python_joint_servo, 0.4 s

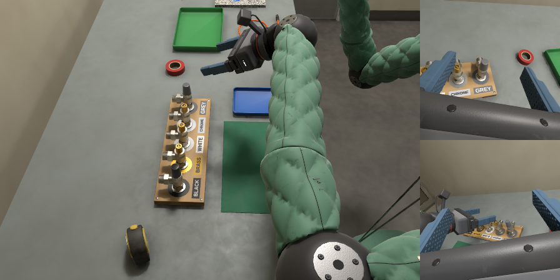R joints 0 36 57 141 -96 74 3, 480 -536 375, 94 34 -7, 33 -93 -14, 110. L joints 89 -1 -92 107 -152 78 85, 662 -386 218, 75 -44 -49, -51 -86 0, 90. Torso joints 651. Camera 757 301 753, -7 -63 -77, -99 14 -2
right.servo_j([-0.005, 0.629, 0.992, 2.466, -1.677, 1.293, 0.047])
right.gripper.move(0.110)
left.servo_j([1.559, -0.012, -1.608, 1.859, -2.649, 1.354, 1.483])
left.gripper.move(0.090)
torso.move(0.651)

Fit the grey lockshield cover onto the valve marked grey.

finish()
